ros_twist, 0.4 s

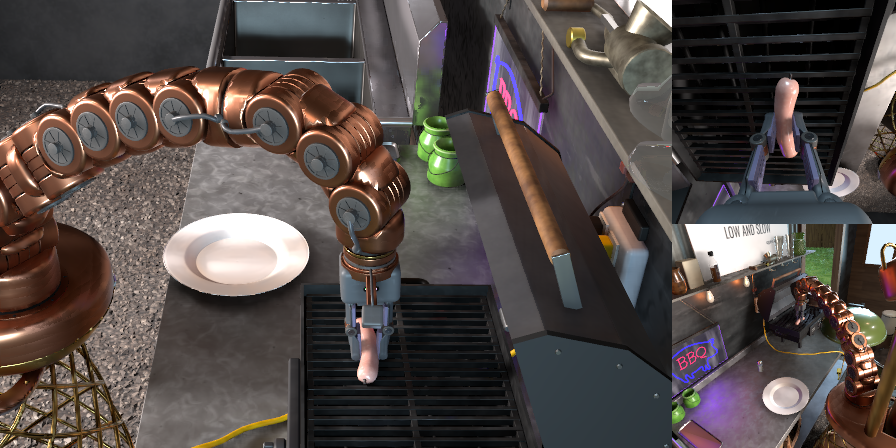R 611 -332 230, 5 0 -100, -100 -1 -5, 20. Camera 513 -1240 995, 5 84 -54, 100 -3 3

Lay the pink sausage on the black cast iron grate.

twist: {linear: {x: 0.001, y: 0.000, z: -0.002}, angular: {x: 0.00, y: 0.00, z: -0.01}}
gripper: {position: 0.038}
